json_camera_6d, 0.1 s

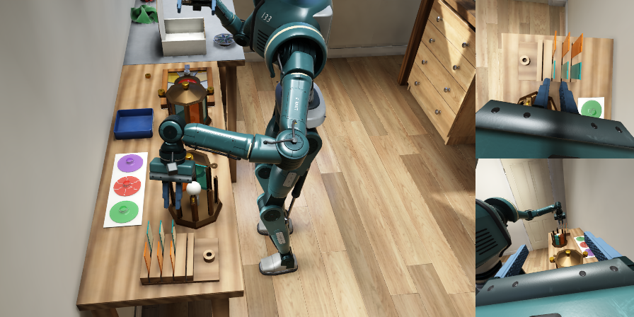R -148 -531 1503, 3 74 -68, -100 -3 -8, 110. L -175 121 1127, -6 94 34, -99 -9 7, 20. Base. Camera 1033, 0 -73 -69
{"right": {"position": [-0.148, -0.531, 1.503], "rotation": [0.081, -0.677, -0.731, -0.996, -0.035, -0.078], "gripper": 0.110}, "left": {"position": [-0.175, 0.121, 1.127], "rotation": [-0.099, 0.330, -0.939, -0.993, -0.089, 0.073], "gripper": 0.020}, "base": [0.000, 0.000, 0.000]}

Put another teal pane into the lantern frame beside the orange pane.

{"right": {"position": [-0.149, -0.531, 1.503], "rotation": [0.081, -0.677, -0.731, -0.996, -0.035, -0.078], "gripper": 0.110}, "left": {"position": [-0.176, 0.152, 1.118], "rotation": [0.049, 0.330, -0.943, -0.999, 0.021, -0.045], "gripper": 0.020}, "base": [0.000, 0.000, 0.000]}
